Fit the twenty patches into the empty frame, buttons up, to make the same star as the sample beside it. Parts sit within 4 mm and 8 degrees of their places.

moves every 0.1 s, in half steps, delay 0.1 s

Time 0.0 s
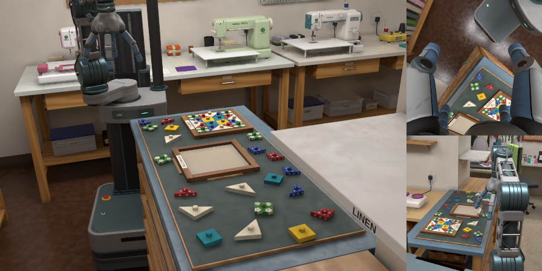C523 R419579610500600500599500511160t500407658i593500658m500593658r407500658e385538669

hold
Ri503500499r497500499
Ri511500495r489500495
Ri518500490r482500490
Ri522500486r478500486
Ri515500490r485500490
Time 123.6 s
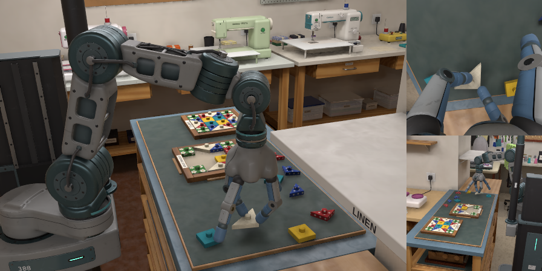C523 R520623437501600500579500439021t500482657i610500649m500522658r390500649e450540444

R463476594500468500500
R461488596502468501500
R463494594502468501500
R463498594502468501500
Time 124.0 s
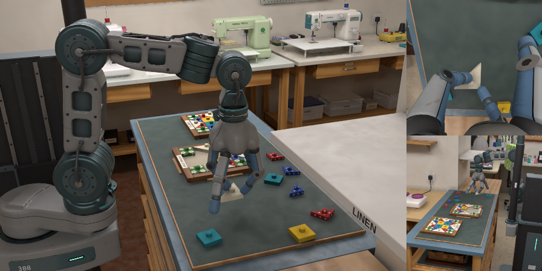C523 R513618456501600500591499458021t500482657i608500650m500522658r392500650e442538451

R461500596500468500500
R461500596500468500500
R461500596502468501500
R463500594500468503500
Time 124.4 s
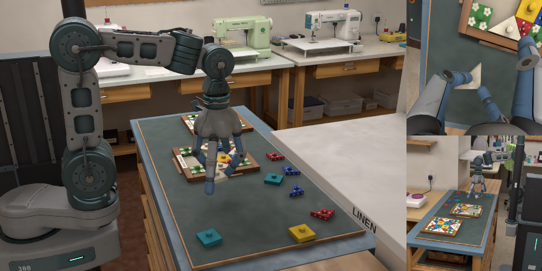C523 R505618476501600500598499480021t500482657i608500651m500522658r392500650e436538456

R463500594500468503500
R461502596500468500500
R460504595500468500500
R462506591502470501500
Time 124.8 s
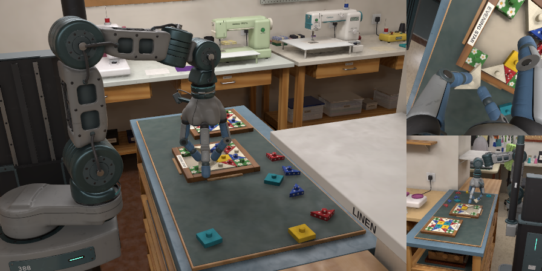C523 R498618493500600499600500500021t500482657i608500651m500522658r392500650e435538461

R466508587502472501500
R472510571502476501500
R480508550501482498500
R490506527501490498500
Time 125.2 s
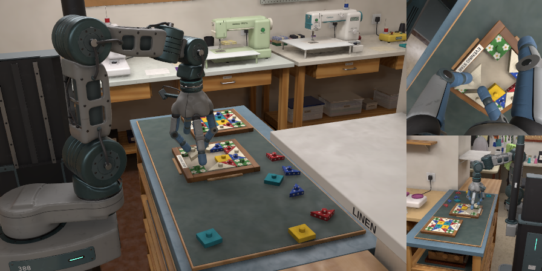C523 R490620513500600499597500523021t500482657i608500651m500522658r392500650e437538468

R494502511
R499500502502500501500
hold
hold
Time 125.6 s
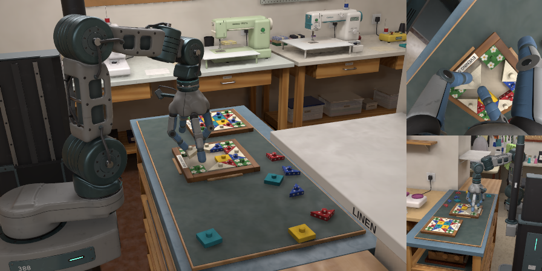C523 R488620517500600500596500528021t500482657i608500651m500522658r392500650e437538469

hold
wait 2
R501500498
hold
hold
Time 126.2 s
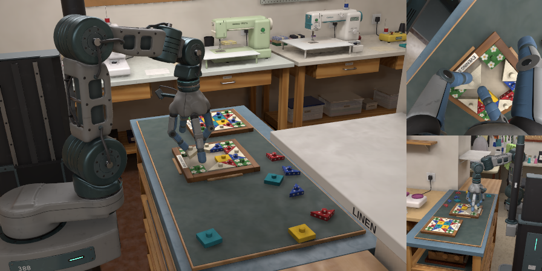C523 R488620517500600500596500528021t500482657i608500651m500522658r392500650e437538469

hold
R498502499
R497506500
R497510500500502500500
R497512500
R500512500500502500500
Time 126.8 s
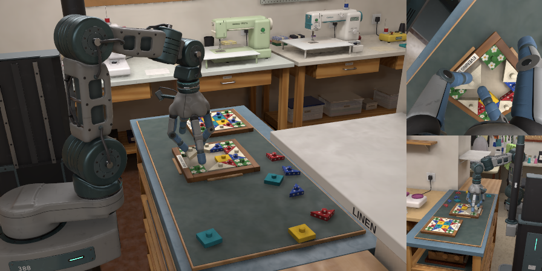C523 R488622517500600500596500527021t500482657i608500651m500522658r392500650e437538469

R500512500
R500512500
R498512499
R500510500
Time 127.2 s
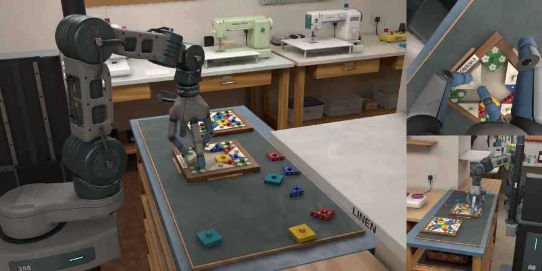C523 R488624517500600500596500526021t500482657i608500651m500522658r392500650e438538470

R498510499
R497510498
R494510498
R496506499
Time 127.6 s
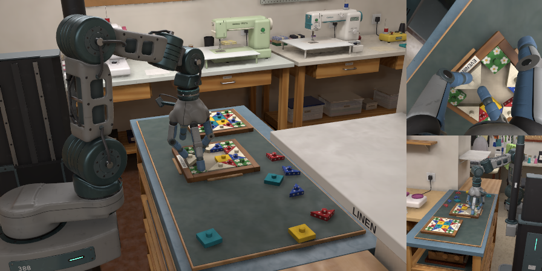C523 R488627517500600500596500526021t500482657i608500651m500522658r392500650e438538470

R496504499
hold
R497502500
hold
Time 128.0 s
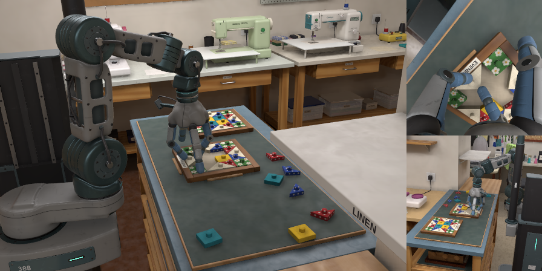C523 R487628517500600500596500526021t500483657i608500651m500523658r392500650e438538469

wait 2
R500500500t500502499i501500499m500492497r499500499
Rt500499500i508500494m500495498r492500494
Rt500496500i514500490m500499499r486500490
R500500500t500495501i513500491m500500499r485500489
Rt500495501i510500492
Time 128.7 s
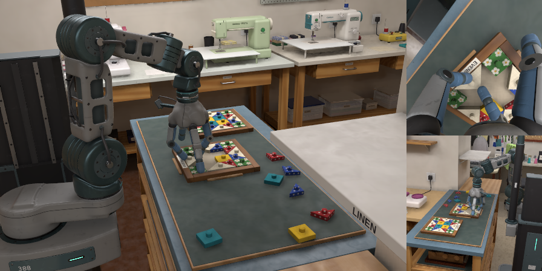C523 R487628517500600500596500526022t500481657i614500646m500522658r386500646e438538470

Rt500498501
hold
R500496500
R500490500
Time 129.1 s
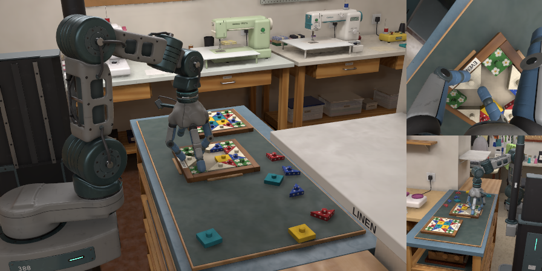C523 R487628517500600500596500526027t500477658i623500639m500523657r376500638e438538470

R504480498
R519474494500502500500
R538470489500504500500t500498499m500503500
R564472480500506500500
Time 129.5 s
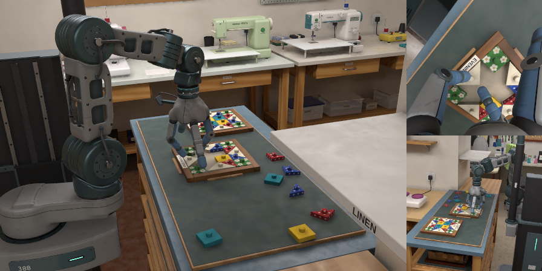C523 R489624516500600500597500526026t500477658i624500638m500523657r376500638e438538469

R585478473500508500500t500498500
R598486468500510500500m500501500
R601490468498510499500
R600496469498510499500
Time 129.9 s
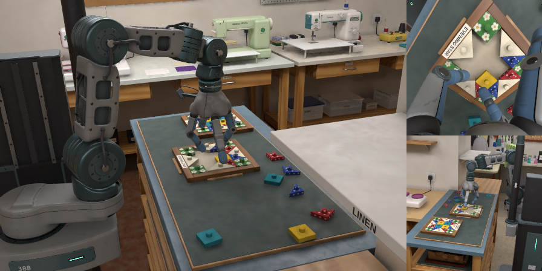C523 R505619511499600500598500521031t500475658i624500638m500525657r376500638e447539472

R600498469501510498500
R601500468501510498500
R601502468500508497500
R600504469500508497500
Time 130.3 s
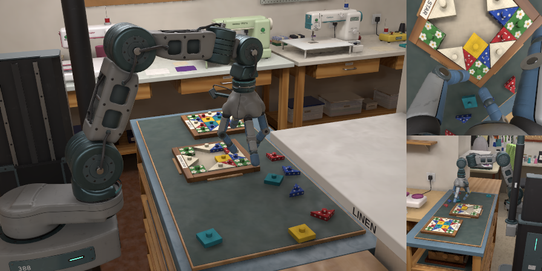C523 R526619505499600500599501514032t500475658i624500638m500525657r376500638e461544474

R599508471500510497500
R593510472500510500500
R581512475500508500500
R560512482
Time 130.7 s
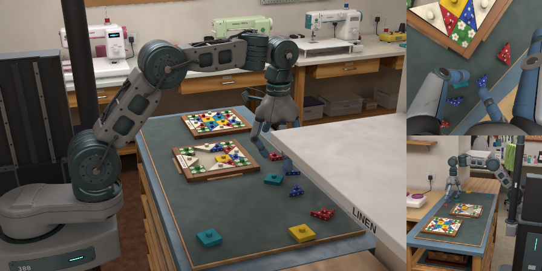C523 R546620498499600500600501507032t500475658i624500638m500525657r376500638e478556476

R537508490500502497500
R517502497500502497500
hold
hold
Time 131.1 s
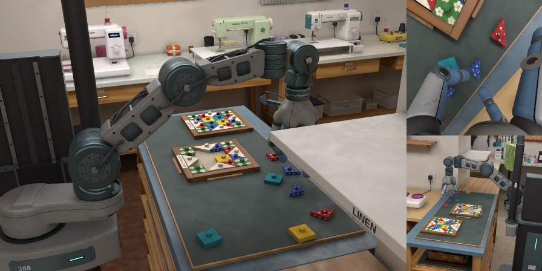C523 R555622495499600500600501504032t500475658i624500638m500525657r376500638e486565477

hold
hold
hold
R499510502500498500500
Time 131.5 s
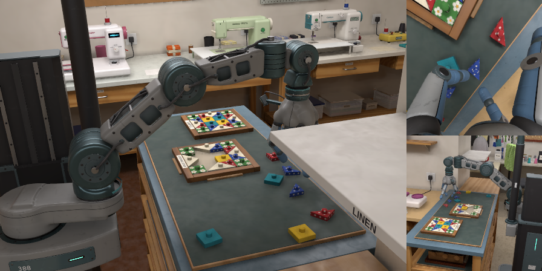C523 R555622495500600500600500504032t500475658i624500638m500525657r376500638e486564478

R500520503
R502524501
R500524500
R498520499
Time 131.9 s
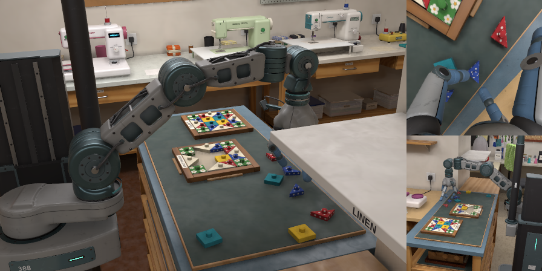C523 R556626496500600500600500505032t500475658i624500638m500525657r376500638e486565478

R498516499
R500510500
R500508500t500506500m500496500
hold
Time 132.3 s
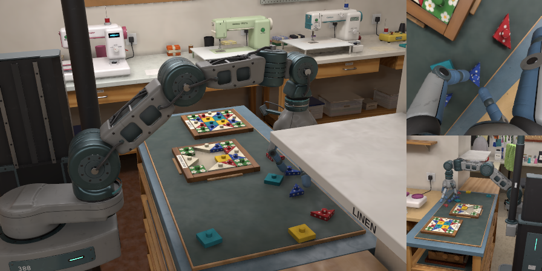C523 R555629496500600500600500505031t500475658i624500638m500525657r376500638e486564477

R500504500t500506499m500496500
Rt500506499m500496500
R500504500t500505500m500501500
Rt500502500
